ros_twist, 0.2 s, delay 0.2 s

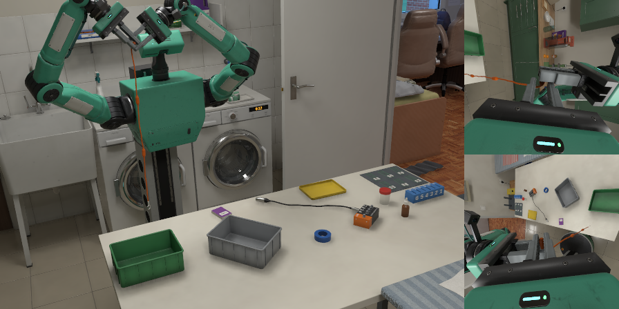R 520 -254 721, 23 60 -76, 19 -80 -58, 10. L 496 -247 716, 16 -86 -49, -25 -51 82, 24. Camera 2013 -737 953, -81 44 -38, 50 87 -5

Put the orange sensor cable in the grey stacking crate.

right_twist: {linear: {x: 0.000, y: 0.000, z: 0.000}, angular: {x: 0.00, y: 0.00, z: 0.00}}
right_gripper: {position: 0.000}
left_twist: {linear: {x: -0.010, y: 0.022, z: 0.000}, angular: {x: 0.00, y: 0.00, z: 0.00}}
left_gripper: {position: 0.040}
